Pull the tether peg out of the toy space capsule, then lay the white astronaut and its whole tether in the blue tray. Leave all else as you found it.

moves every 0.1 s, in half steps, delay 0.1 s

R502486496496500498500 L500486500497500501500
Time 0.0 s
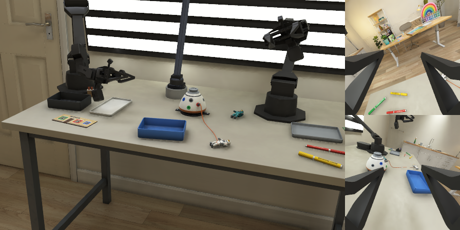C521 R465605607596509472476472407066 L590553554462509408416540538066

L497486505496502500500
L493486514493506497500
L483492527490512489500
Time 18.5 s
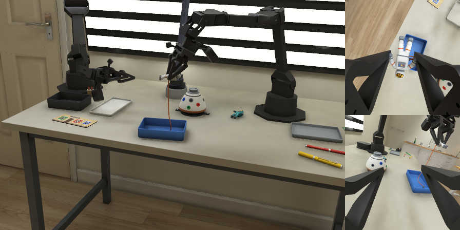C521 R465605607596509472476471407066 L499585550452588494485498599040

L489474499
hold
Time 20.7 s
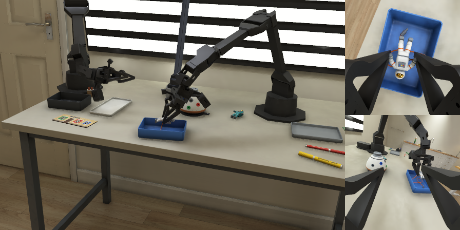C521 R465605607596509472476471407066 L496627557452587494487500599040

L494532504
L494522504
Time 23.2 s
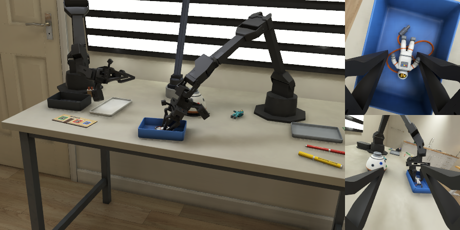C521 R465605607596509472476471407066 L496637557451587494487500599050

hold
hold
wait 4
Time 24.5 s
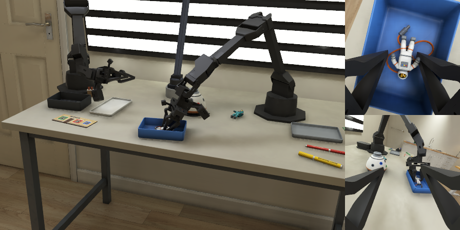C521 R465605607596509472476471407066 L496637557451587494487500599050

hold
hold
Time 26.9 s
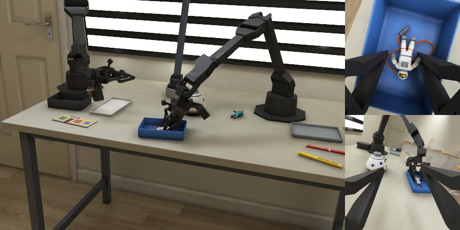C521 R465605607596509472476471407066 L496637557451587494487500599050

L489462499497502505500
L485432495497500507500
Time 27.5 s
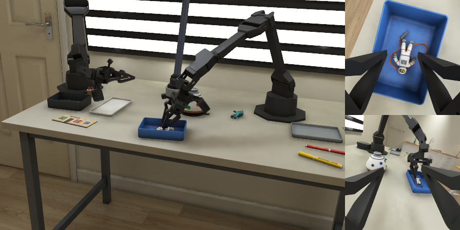C521 R465605607596509472476471407066 L496629557452587494486499599056

L520336492
L525348490
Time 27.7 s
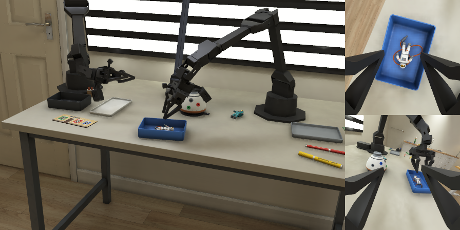C521 R465605607596509472476471407066 L497619558452587494487499599064

L522374491
L515400492
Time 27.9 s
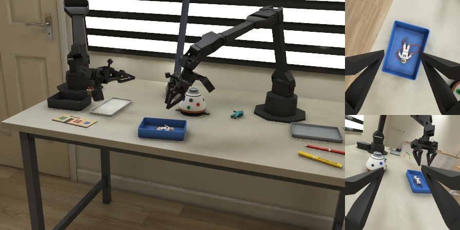C521 R465605607596509472476471407066 L500611558451587494487500599064

L508426493
L502442492
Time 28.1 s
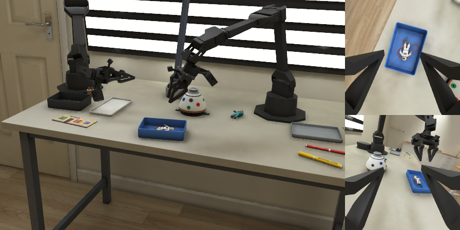C521 R465605607596509472476471407066 L501607558451587494486500599064

hold
hold
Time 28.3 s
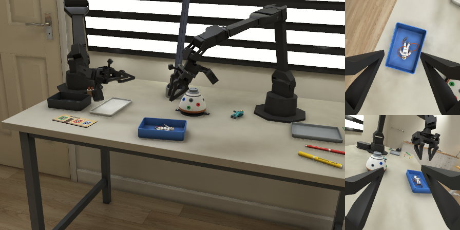C521 R465605607596509472476471407066 L502605558451587494487500599064

hold
hold
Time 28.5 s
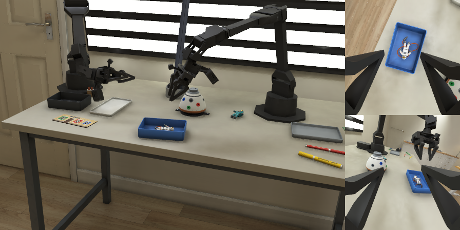C521 R465605607596509472476471407066 L502605558452587494487500599064

hold
hold
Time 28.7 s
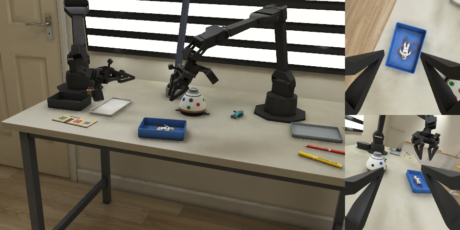C521 R465605607596509472476471407066 L502605558452587494487500599064

hold
hold
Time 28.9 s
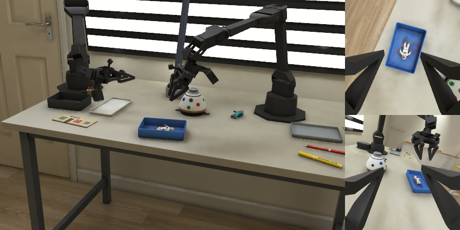C521 R465605607596509472476471407066 L502605558452587494487500599064

hold
hold
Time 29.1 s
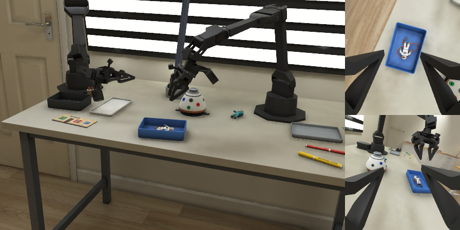C521 R465605607596509472476471407066 L502605558452587494487500599064

done
